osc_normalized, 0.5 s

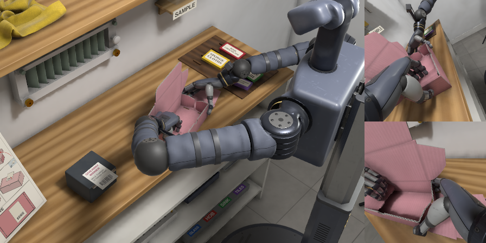R 475 -96 896, -2 79 -61, 100 2 0, 96, tips 12 -15 120, 19 117 117, 5 114 123, -12 112 118, -28 106 101. L 459 85 912, 1 -25 -97, -4 97 -25, 42, tips 15 -18 124, 21 -75 125, 4 -75 125, -13 -76 121, -28 -77 109. Base. Camera -165 1223 2268, 33 -63 -70, -87 -50 5

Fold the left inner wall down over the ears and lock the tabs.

[0.000, 0.000, 0.000, 0.000, 0.000, 0.000, -1.00, 0.000, 0.000, 0.000, -0.001, -0.007, 0.000, -0.002, -0.007, -0.001, 0.000, 0.000, 0.000, 0.000, 0.000, 0.000, -0.006, 0.043, -0.149, 0.298, 0.006, 0.019, 0.22, -0.004, 0.016, 0.003, 0.000, 0.036, 0.000, 0.000, 0.015, 0.000, -0.001, 0.059, 0.000, 0.001, 0.050, 0.000, 0.000, 0.000, 0.000]
